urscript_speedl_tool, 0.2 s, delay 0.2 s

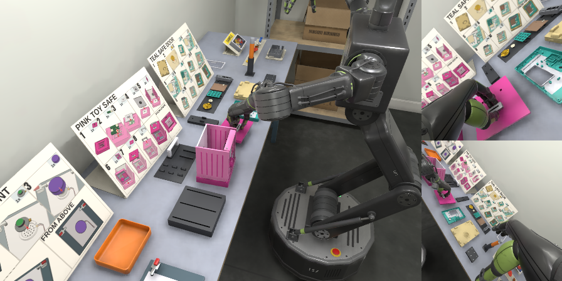R 384 497 1471, -1 100 0, -100 -1 -7, 96, tips 15 -12 123, 21 106 124, 4 106 125, -13 107 122, -28 104 102. L 107 828 1090, 0 100 0, 91 0 -42, 10, tips 15 -33 124, 24 -58 126, 6 -58 126, -10 -40 61, -21 -40 54. Base. Camera 880, 0 64 77, 100 1 0

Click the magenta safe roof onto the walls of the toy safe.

speedl(in_tool([0.000, 0.000, 0.000, 0.00, 0.00, 0.00]), a=5) # right
rq_move(0) # right
set_thumb([0.000, 0.000, 0.000]) # right
set_index([0.000, 0.000, 0.000]) # right
set_middle([0.000, 0.000, 0.000]) # right
set_ring([0.000, 0.000, 0.000]) # right
set_little([0.000, 0.000, 0.000]) # right
speedl(in_tool([-0.049, -0.002, -0.223, 0.01, 0.00, -0.04]), a=5) # left
rq_move(255) # left
set_thumb([0.000, 0.000, 0.000]) # left
set_index([0.000, 0.000, 0.000]) # left
set_middle([0.000, 0.000, 0.000]) # left
set_ring([0.000, -0.005, -0.002]) # left
set_little([-0.002, -0.005, -0.008]) # left
set_base([0.000, 0.000, 0.00])
